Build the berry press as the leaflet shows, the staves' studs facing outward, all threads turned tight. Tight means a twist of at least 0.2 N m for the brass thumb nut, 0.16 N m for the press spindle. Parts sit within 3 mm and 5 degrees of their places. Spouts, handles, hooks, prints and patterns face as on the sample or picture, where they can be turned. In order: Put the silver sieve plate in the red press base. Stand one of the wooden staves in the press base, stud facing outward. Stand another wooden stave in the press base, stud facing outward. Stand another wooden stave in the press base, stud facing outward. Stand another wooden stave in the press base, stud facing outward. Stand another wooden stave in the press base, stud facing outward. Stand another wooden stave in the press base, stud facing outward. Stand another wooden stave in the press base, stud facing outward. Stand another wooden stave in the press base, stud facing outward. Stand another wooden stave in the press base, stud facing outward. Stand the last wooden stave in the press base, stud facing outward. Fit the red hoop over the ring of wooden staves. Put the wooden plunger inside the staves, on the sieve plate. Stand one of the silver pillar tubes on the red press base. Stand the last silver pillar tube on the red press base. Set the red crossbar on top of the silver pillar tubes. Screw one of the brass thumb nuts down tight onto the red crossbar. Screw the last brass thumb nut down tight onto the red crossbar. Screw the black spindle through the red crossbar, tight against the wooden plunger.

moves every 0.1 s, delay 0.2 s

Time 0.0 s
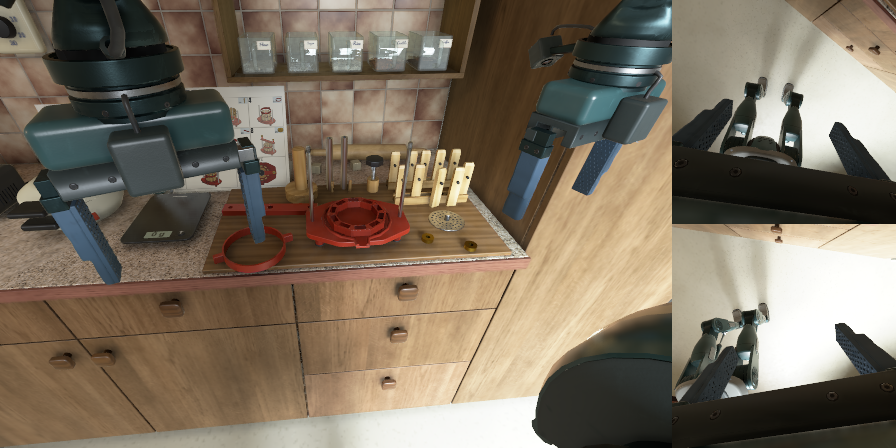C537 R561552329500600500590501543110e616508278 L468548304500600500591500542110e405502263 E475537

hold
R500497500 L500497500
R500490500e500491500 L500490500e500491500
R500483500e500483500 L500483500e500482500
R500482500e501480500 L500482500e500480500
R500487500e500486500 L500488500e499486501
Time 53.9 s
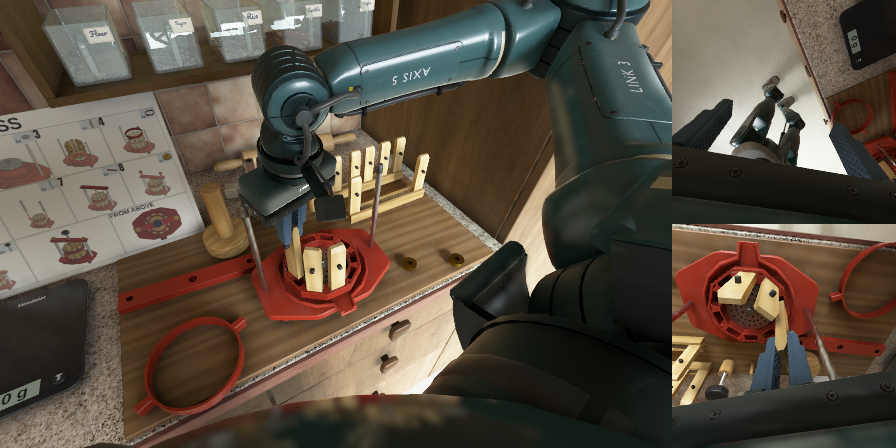C545 R483585330489599511432501427010e562522344 L406546239500600500522500598110e381520174 E462545

R500506500
R500512500
R500513500
R500511500
R500510500
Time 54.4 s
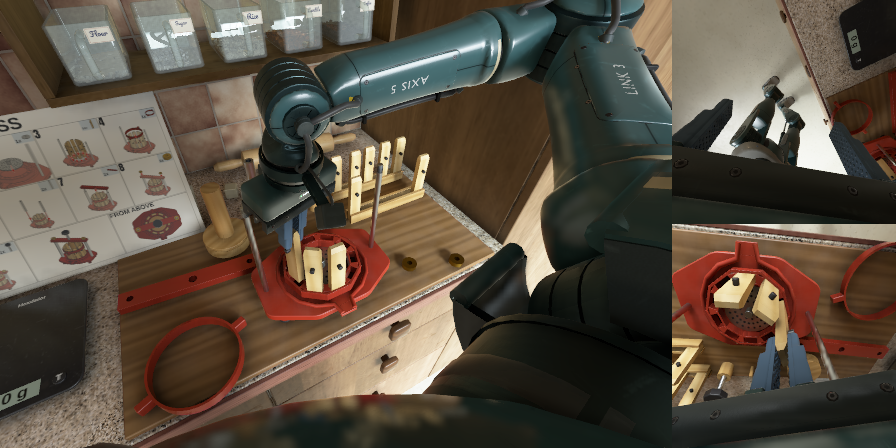C545 R483589330489599511431501427010e561524344 L406546239500600500522500598110e381520174 E462545

R500510500
R500510500
R500510500
R500507500
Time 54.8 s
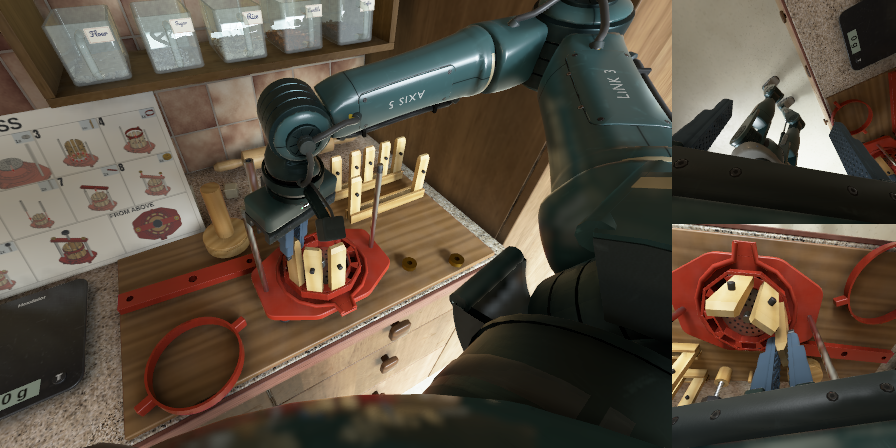C545 R483593330489599511432501427010e561526345 L406546239500600500522500598110e381520174 E462545

hold
hold
hold
R500502500500500500516
hold
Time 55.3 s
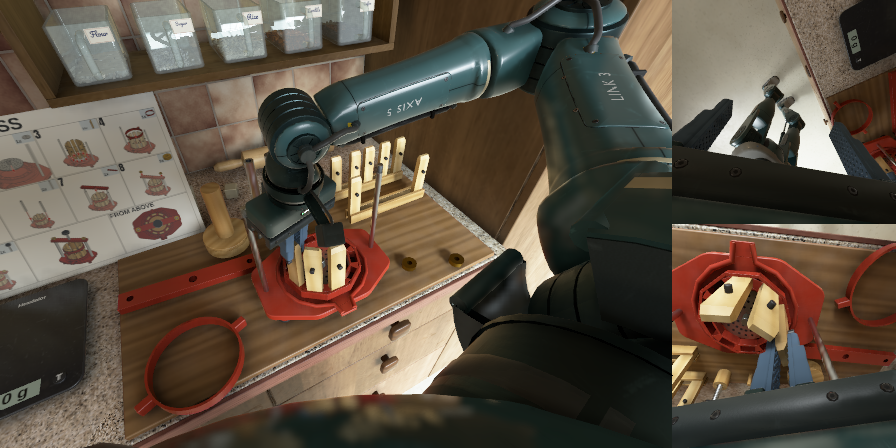C545 R483594330489599511432501427010e560527345 L406546239500600500522500598110e381520174 E462545

hold
hold
hold
hold
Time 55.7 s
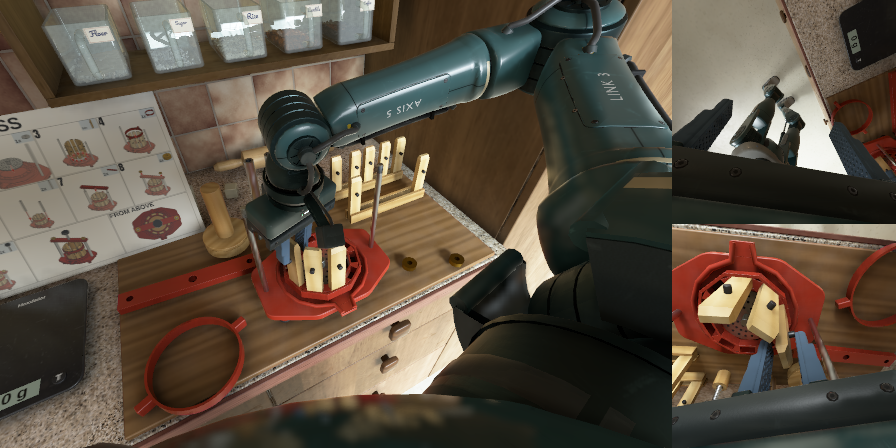C545 R483595329489599512432501427026e560527345 L406546239500600500522500598110e381520174 E462545

R500488500
R501475502500499500504
R504469511499496499500e510487494
R509472522498492498500
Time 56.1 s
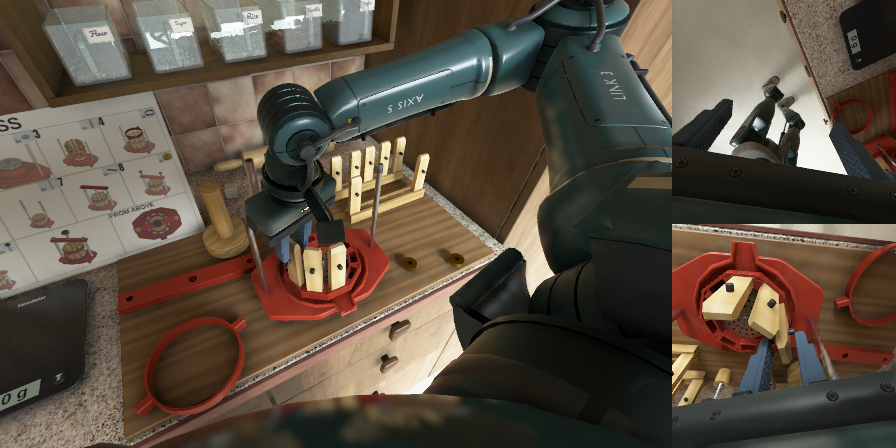C545 R483590330489599512432501427030e561525344 L406546239500600500522500598110e381520174 E462545

R516483534497487496500
R522495543496483494500
R526502547497481494500
R528503547498480494500
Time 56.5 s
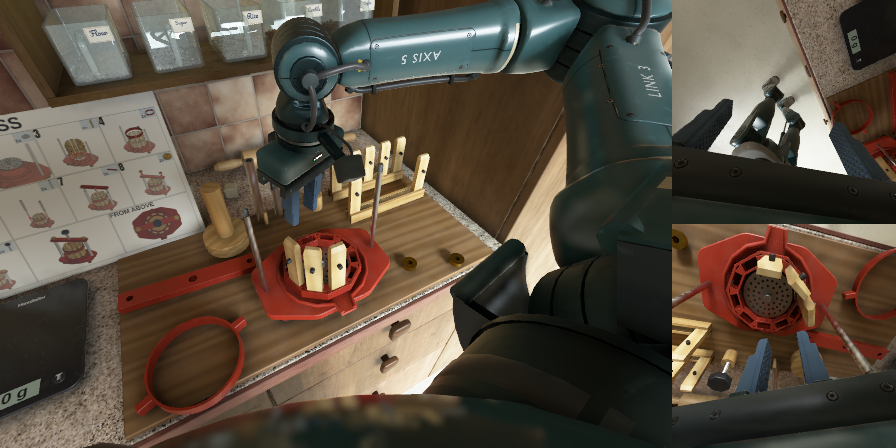C545 R489582343493600506445501416030e569524342 L406545239500600500522500598110e381520174 E462545

R529503546498480493500
R530503545498480492500e504502499
R533504544499480492500e503501499
R535504543499479493500e505502498
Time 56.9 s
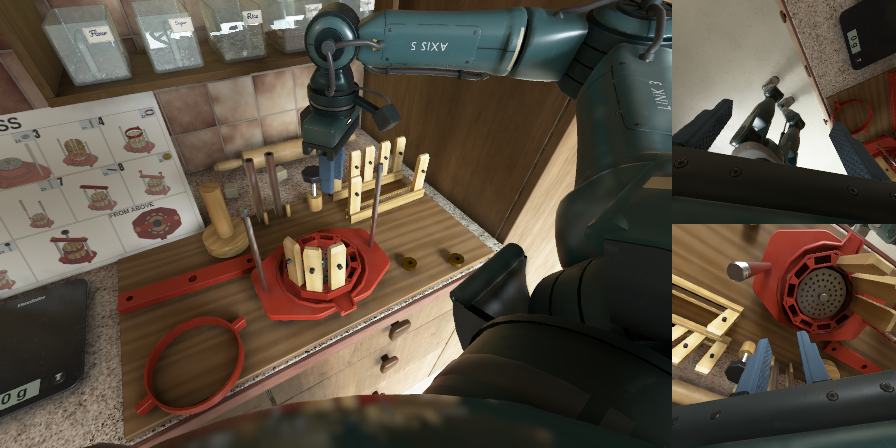C545 R501583362502600500471501404030e573528341 L406546239500600500522500598110e381520174 E462545

R538504541500479493500e505503498
R540503539501480492500e505502498
R541504538502480492500
R542504537502480492500
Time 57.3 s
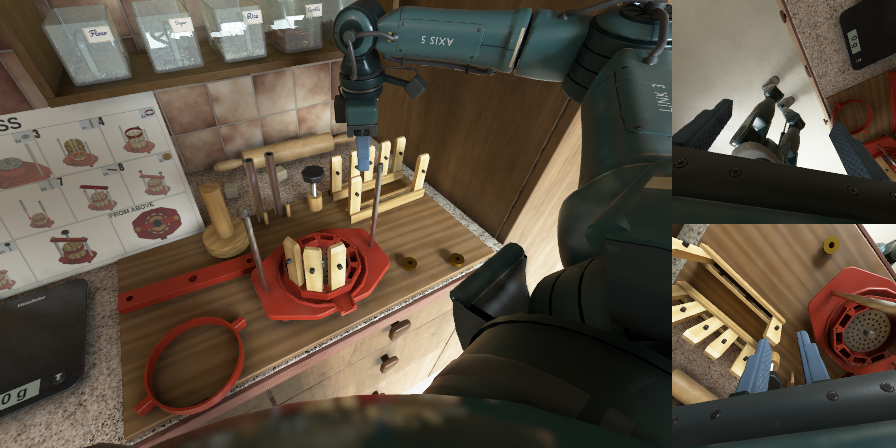C545 R517585380513599501500501400030e575528340 L406546239500600500522500598110e381520174 E462545

R544505536502480492500
R544504534502480493500
R544505531502481493500
R542505528503482493500
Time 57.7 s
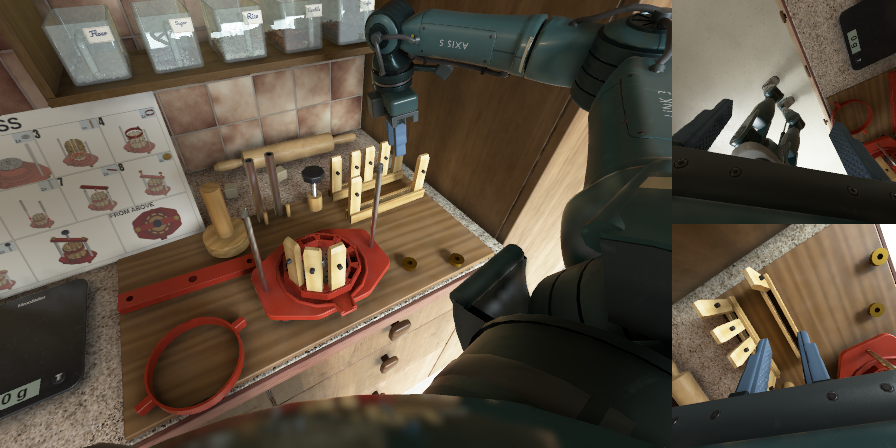C545 R535587395522597508529501404030e578531339 L406546239500600500522500598110e381520174 E462545

R532508521502486495500
R520511513502491497500
R510508506
hold
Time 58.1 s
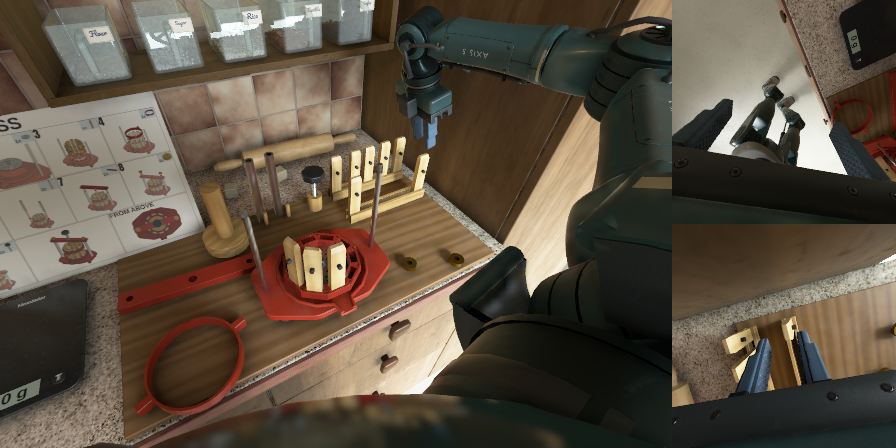C545 R549590404526595515547501412030e582533337 L406546239500600500522500598110e381520174 E462545

hold
hold
hold
R498510498500499500500
R498519496e500500500
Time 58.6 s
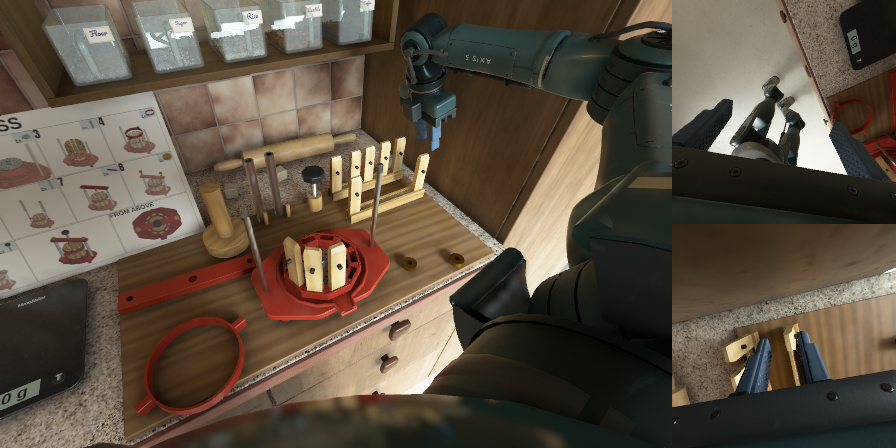C545 R550591405527595516548501412030e582533337 L406546239500600500522500598110e381520174 E462545

R499523496
R499520499
R500520500
R500518500
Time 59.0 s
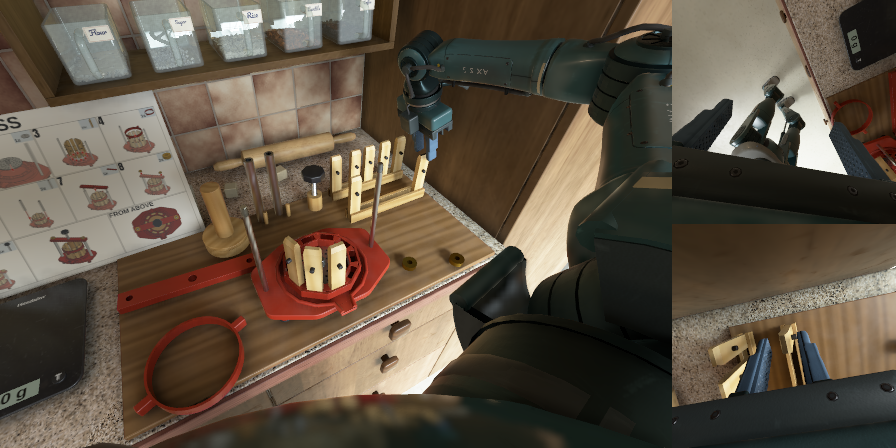C545 R549599403527595516549501413030e582534337 L406545239500600500522500598110e381520174 E462545

R500511500
hold
R500500500
R500500500500500500470
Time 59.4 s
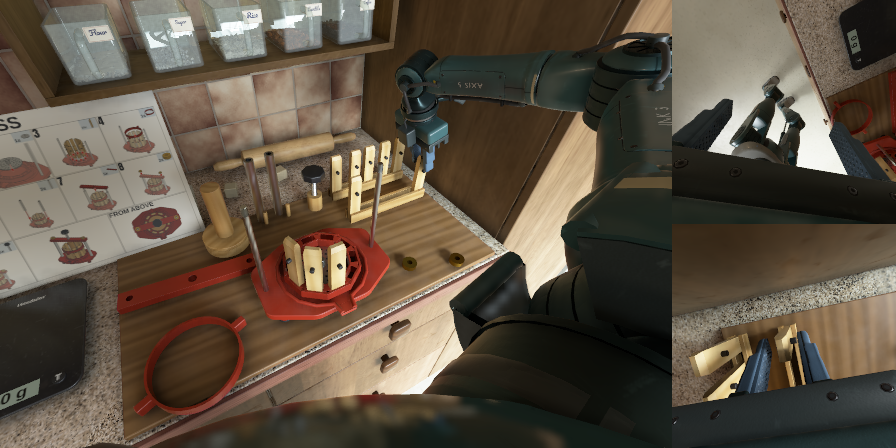C545 R549604403527595516549501413030e582535337 L406545239500600500522500598110e381520174 E462545

hold
hold
hold
hold
hold
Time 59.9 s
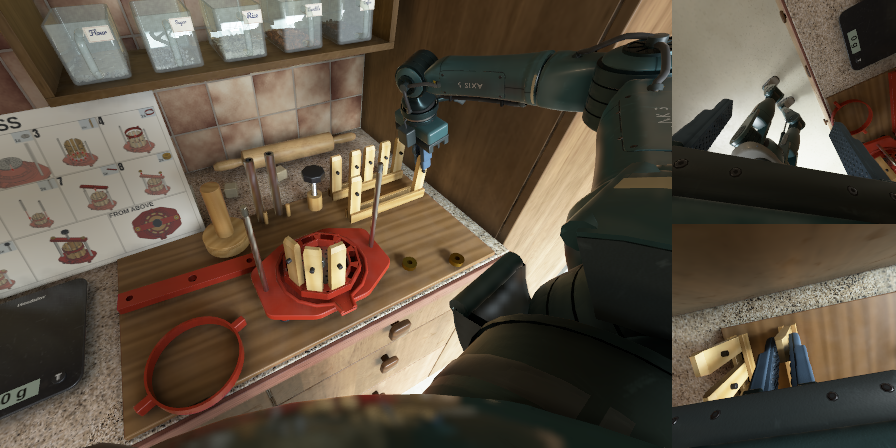C545 R549604403527595516549501413011e582535337 L406545239500600500522500598110e381520174 E462545

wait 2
R499487499500501500500
R495473496500504500500
R486466485500511501500
R475467474499520500500
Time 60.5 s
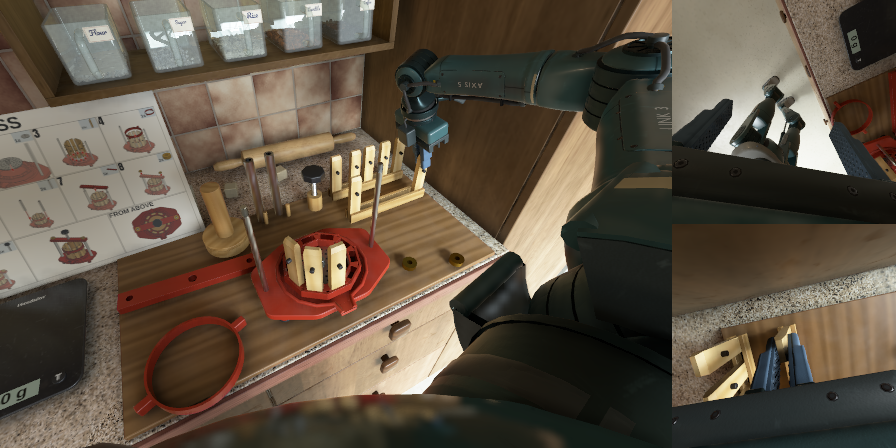C545 R549600403527595516548501412010e582534337 L406545239500600500522500598110e381520174 E462545

R466473467499527500500
R461480463499530500500
R460484460499532500500
R460484460499532500500e481487507
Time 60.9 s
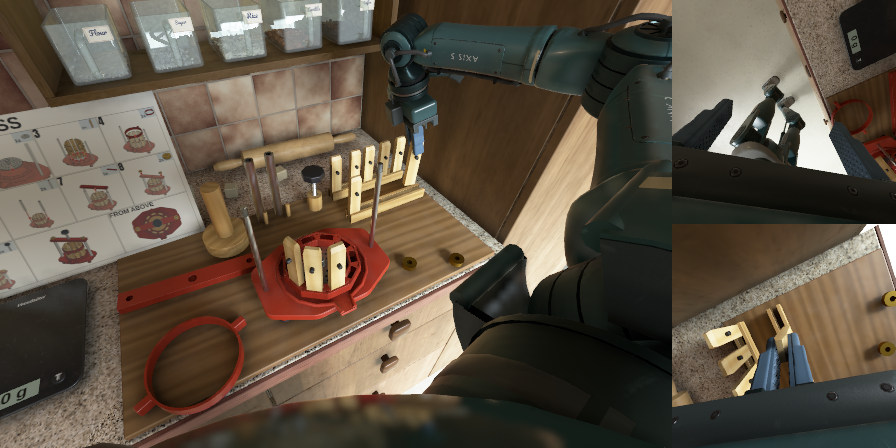C545 R537588392530595507519502402010e578530339 L406545239500600500522500598110e381520174 E462545

R459486460499533501500
R459488460499533501500
R458493459498534500500
R457496459498534500500
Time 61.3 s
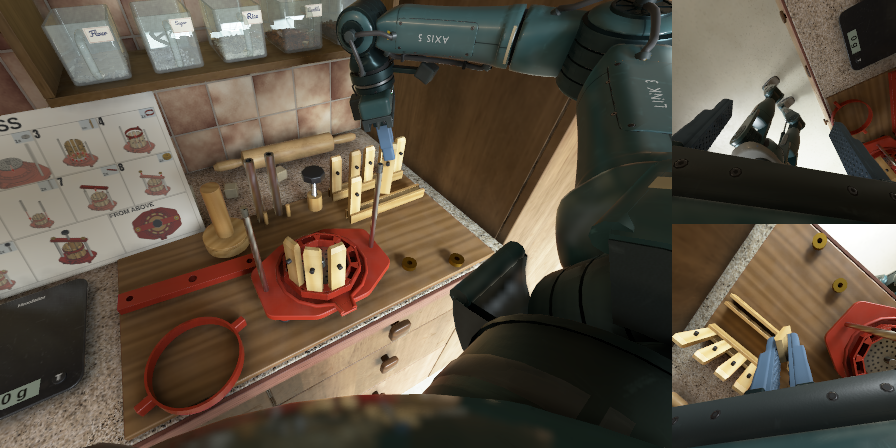C545 R521582375529595493473502404010e570526342 L406546239500600500522500598110e381520174 E462545

R456499459499534501500
R456499460500534501500e482494504
R456499460499534501500e482492503
R456499460499534501500
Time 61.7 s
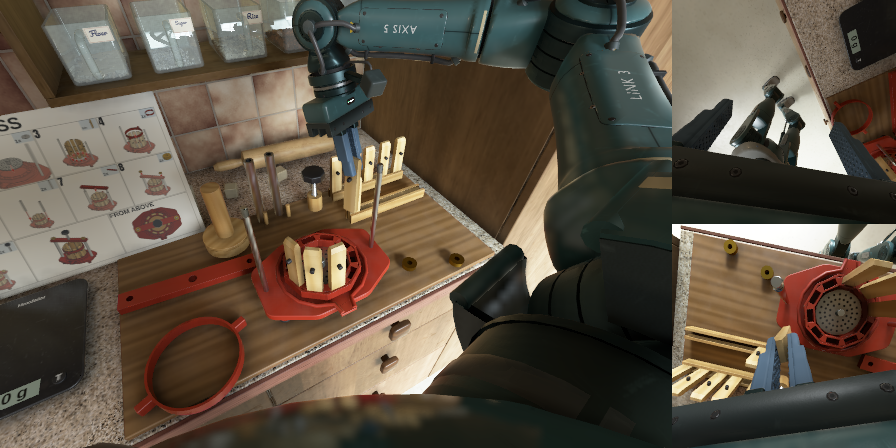C545 R503580358522595480431501428010e561525344 L406546239500600500522500598110e381520174 E462545

R457500461499533500500
R460502465499531500500
R472509477499521501500
R486516489500510501500
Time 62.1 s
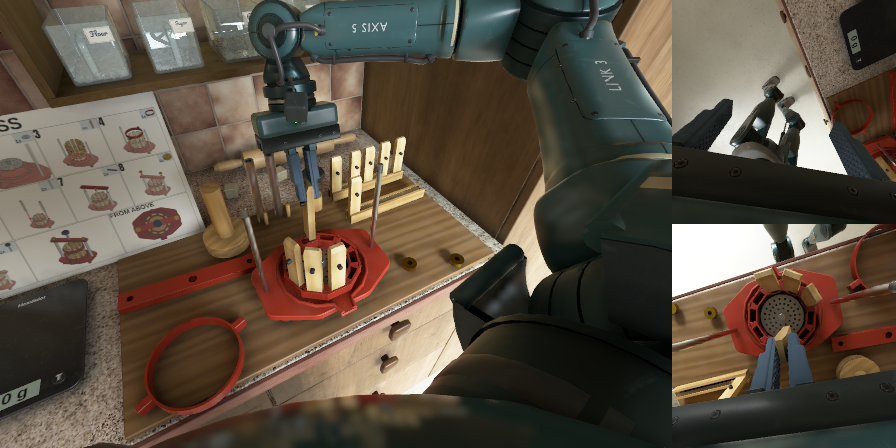C545 R485580341510595472406500467010e553522345 L406546239500600500522500598110e381520174 E462545

R496514498500504500500
R500506500500501500500
hold
hold
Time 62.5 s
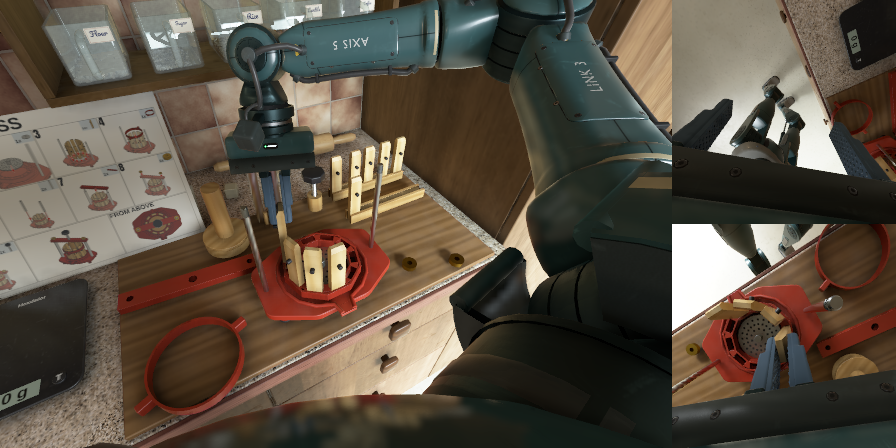C545 R479585336505595470402500482010e551524346 L406546239500600500522500598110e381520174 E462545

R500505501
R500511502
R500513501
R500511501501500500500
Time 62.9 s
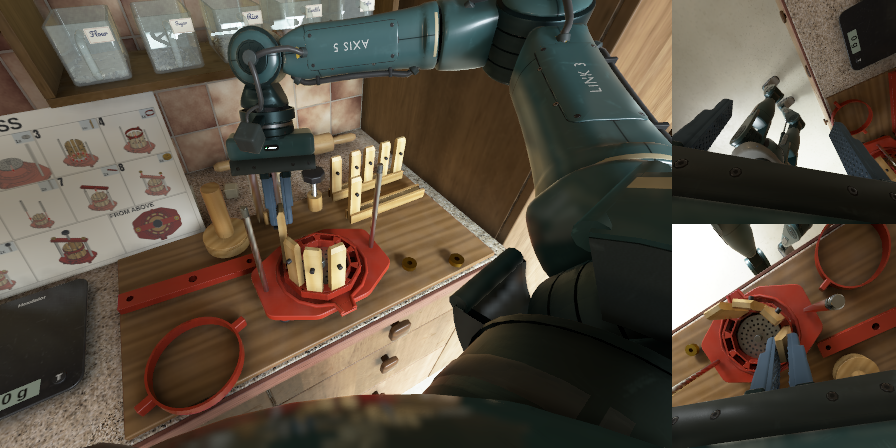C545 R479586337505595471402500481010e551525346 L406546239500600500522500598110e381520174 E462545

R500510500
R500510500
R500511500
R500511501
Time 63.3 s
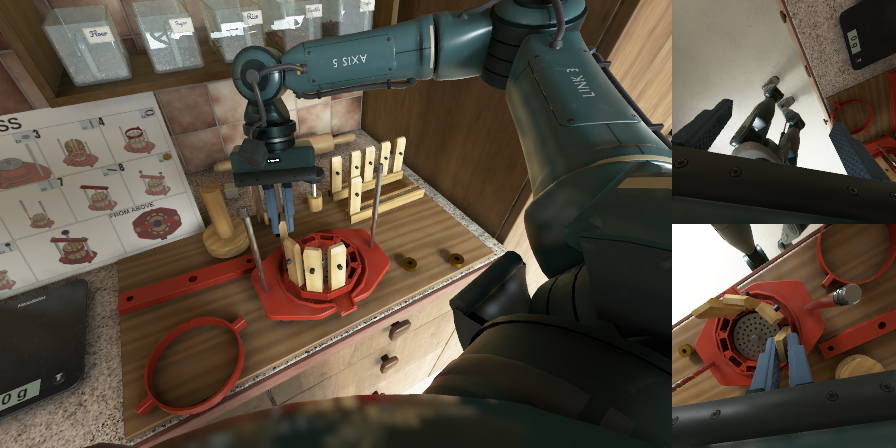C545 R479591337506596471402500481010e551526347 L406546239500600500522500598110e381520174 E462545

R500507501
hold
hold
hold
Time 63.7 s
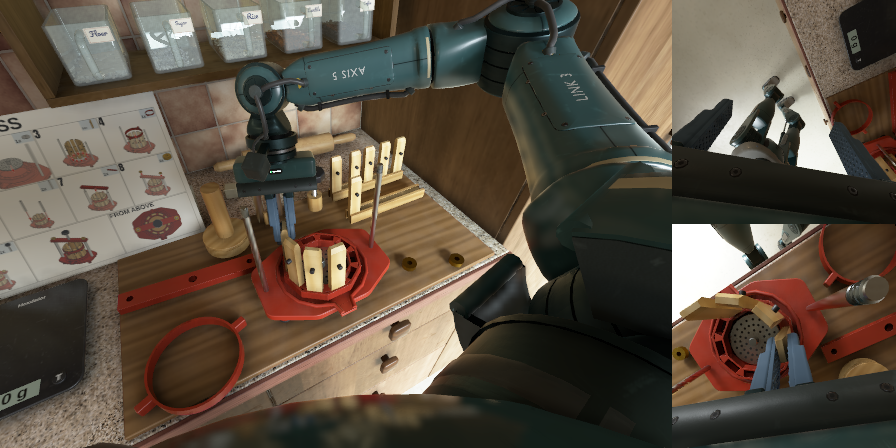C545 R479595337505595471402500481010e551528347 L406546239500600500522500598110e381520174 E462545

R499499501500500500516
hold
hold
hold
hold
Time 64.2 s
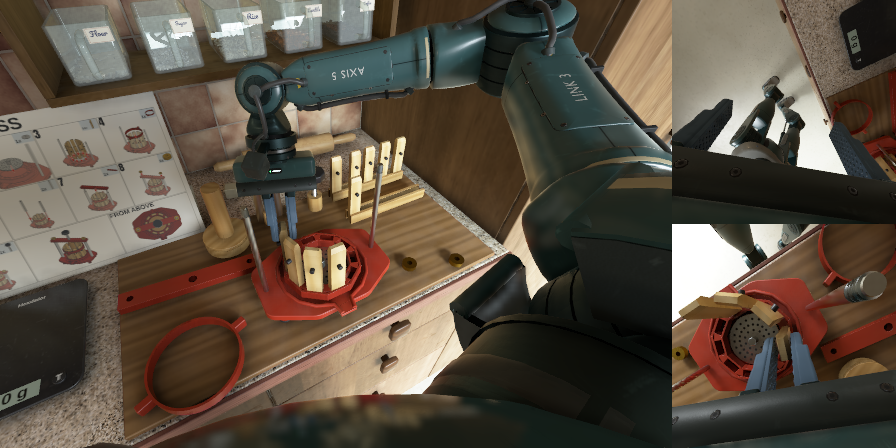C545 R479594337505595470402500481025e551528347 L406546239500600500522500598110e381520174 E462545

hold
hold
hold
hold
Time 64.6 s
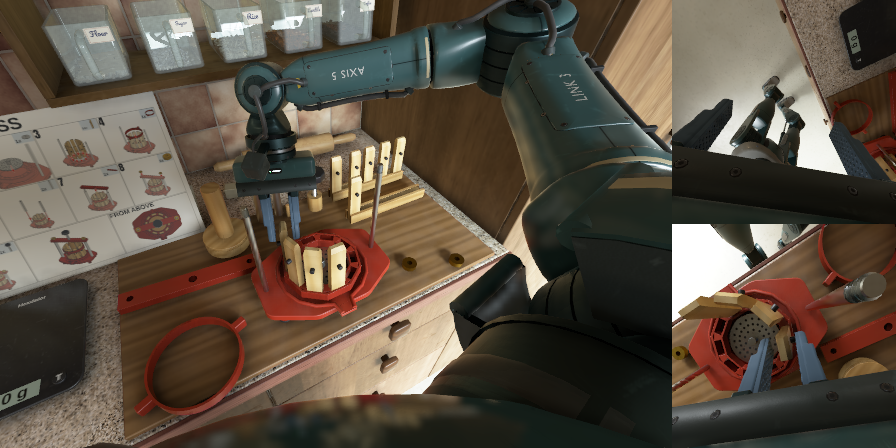C545 R479594337505595471402500481026e551528347 L406546239500600500522500598110e381520174 E462545

hold
hold
hold
R500488500
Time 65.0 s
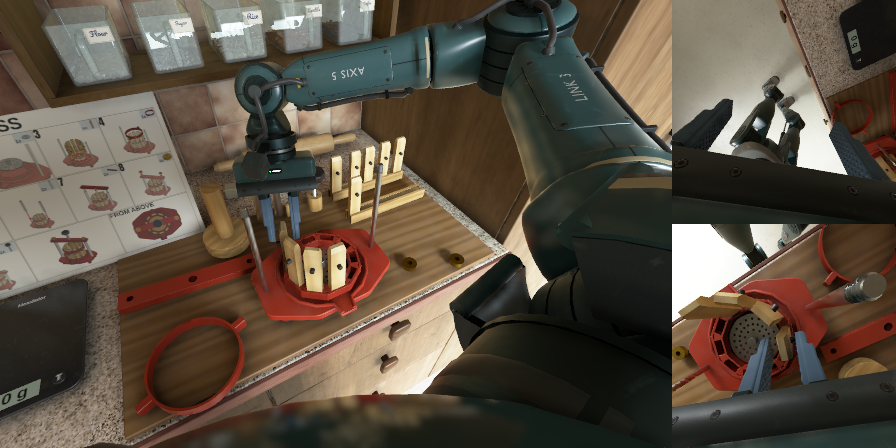C545 R479594337505595471402500481026e551528347 L406546239500600500522500598110e381520174 E462545

R501475501501501500504e504487497
R503468510502506501500e508486496
R507472521503513501500e515488495
R511484537504521500500
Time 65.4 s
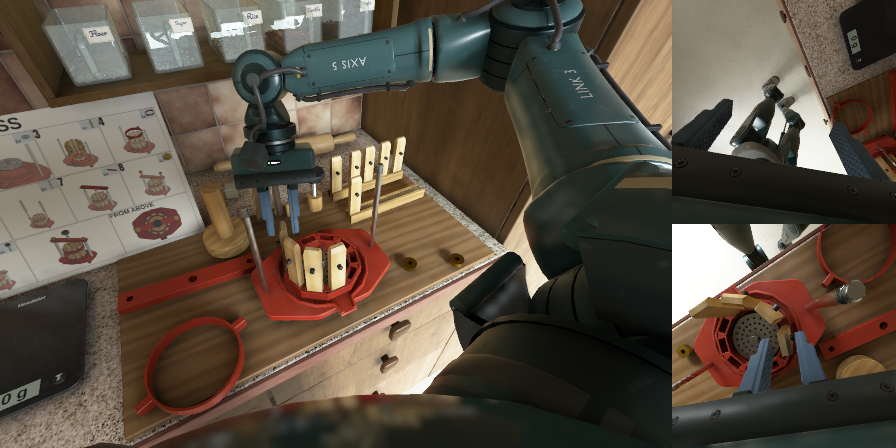C545 R479588337505596472402500483030e552524346 L406546239500600500522500598110e381520174 E462545

R515497548505527499500
R517504553506530499500
R517506554507530498500
R517507554507530497500
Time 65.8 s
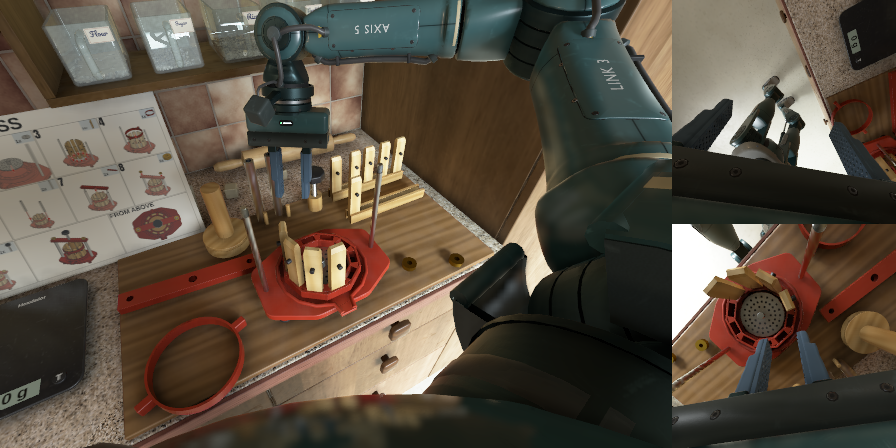C545 R484582354497597478401500515030e560523344 L406546239500600500522500598110e381520174 E462545

R517507553507530497500
R518507553507530496500
R519506553506529495500
R518506552505529495500e485499503
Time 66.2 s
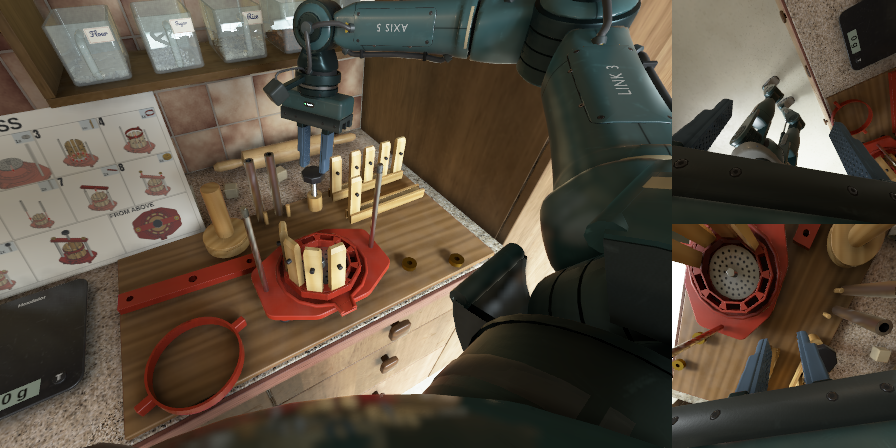C545 R492585376493599490417500556030e561524344 L406546239500600500522500598110e381520174 E462545

R517507548505527495500
R512510536504520496500
R508513522502512497500
R504509510501506499500
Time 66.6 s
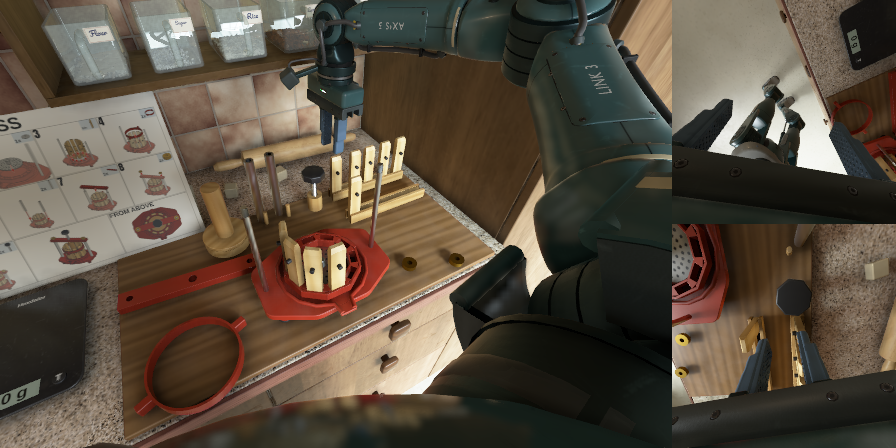C545 R499588397498600499446500584030e554525346 L406546239500600500522500598110e381520174 E462545

hold
R499500500501500500500
hold
R499502500
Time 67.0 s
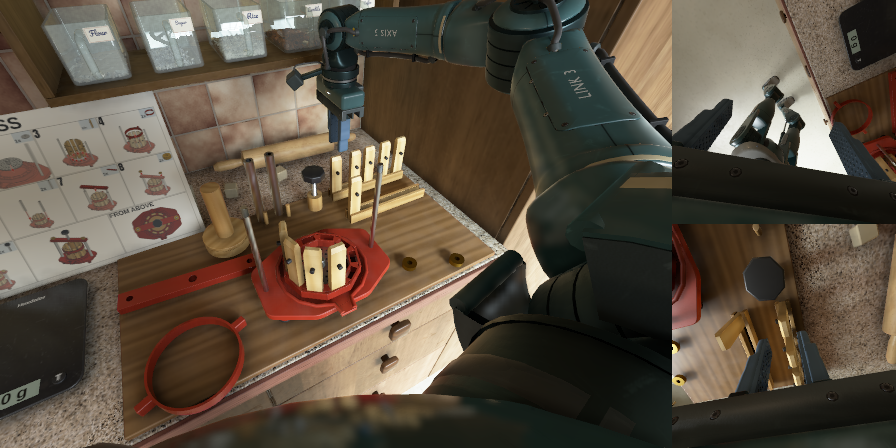C545 R500591401500600501453499588030e553526346 L406546239500600500522500598110e381520174 E462545

R498510500
R497518500
R498522500
R499522500
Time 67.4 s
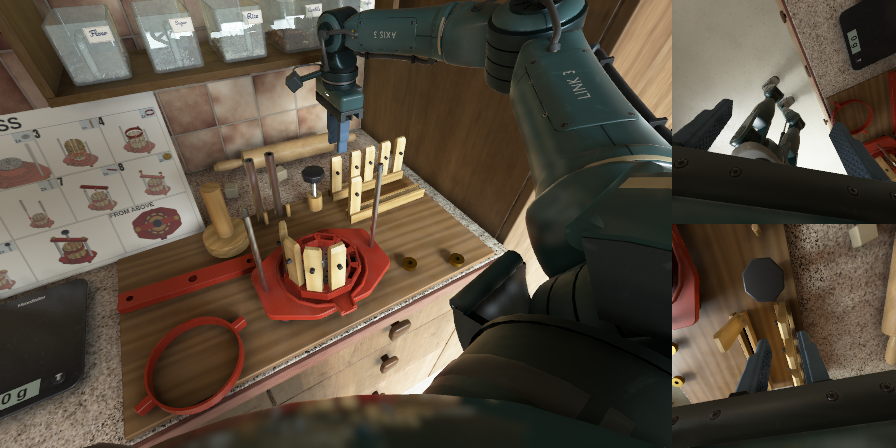C545 R500593401500600501452499588030e552528347 L406546239500600500522500598110e381520174 E462545

R500520500500501500500
R500516500
R500509500
R500504500
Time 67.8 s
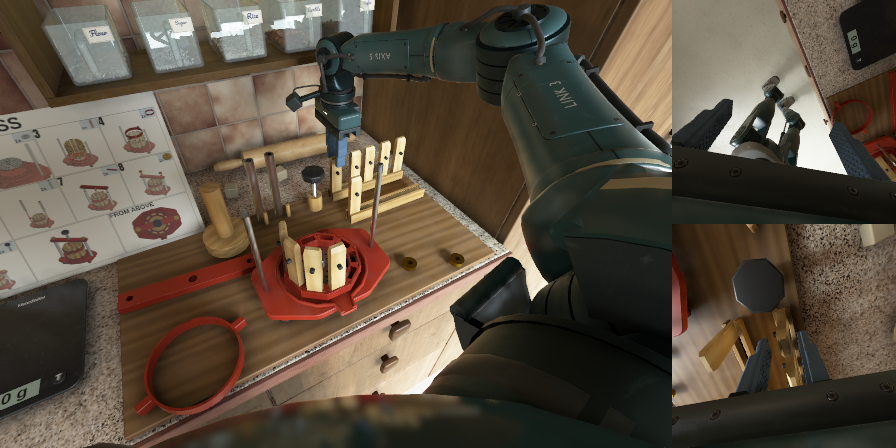C545 R499602401500600501453499588030e551531347 L406546239500600500522500598110e381520174 E462545

hold
R500500500500500500470
hold
hold
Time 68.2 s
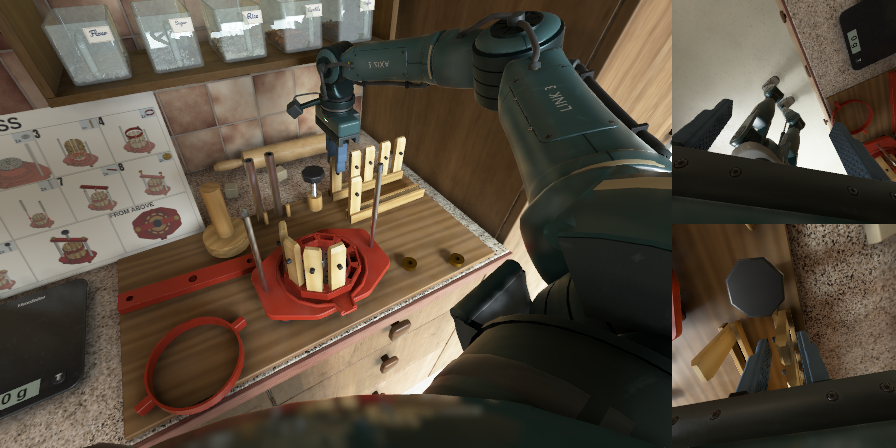C545 R499604401500600501453499588030e551532348 L406546239500600500522500598110e381520174 E462545

hold
hold
hold
hold
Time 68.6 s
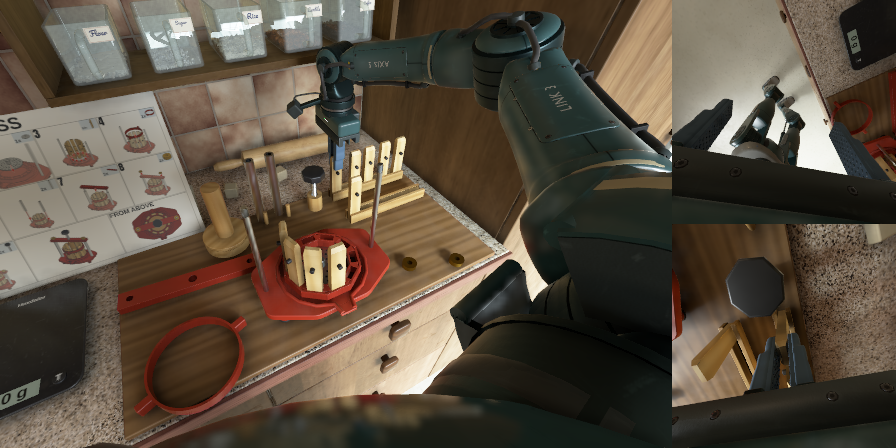C545 R499604401500600501453499588010e551532348 L406546239500600500522500598110e381520174 E462545

hold
R500487500
R500473499
R500459498500499500500
R501452495500498500500
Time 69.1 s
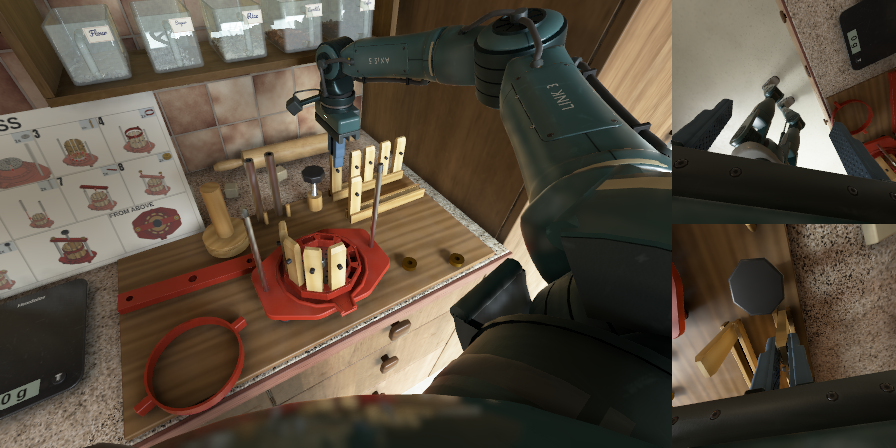C545 R499598401500600501453499588010e551530347 L406546239500600500522500598110e381520174 E462545

R501448492500498500500e507477494
R501449487500497500500e509477493
R502457476499493500500e516481492
R504468464499490500500e525487491
